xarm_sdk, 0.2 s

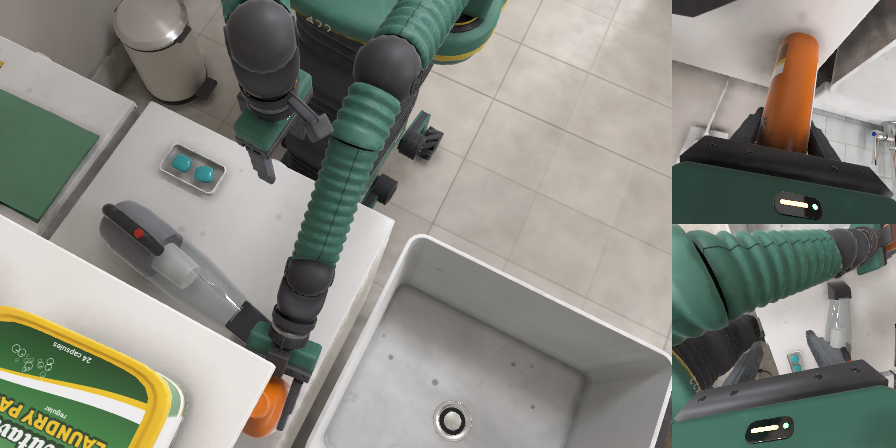R 519 131 339, 0 1 -100, 100 2 0, 72. L 844 287 109, 81 14 -57, -18 98 0, 61. Camera 791 372 1065, -29 -15 -95, -52 85 2
right.set_servo_cartesian([519.0, 131.2, 338.7, -179.8, -0.3, 91.2])
right.set_gripper_position(559)
left.set_servo_cartesian([843.8, 286.6, 108.6, -179.9, 55.0, -169.7])
left.set_gripper_position(474)

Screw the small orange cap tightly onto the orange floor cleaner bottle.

right.set_servo_cartesian([518.0, 130.9, 339.2, -179.9, -0.4, 91.2])
left.set_servo_cartesian([843.9, 286.3, 109.5, -179.8, 55.0, -169.6])
left.set_gripper_position(605)
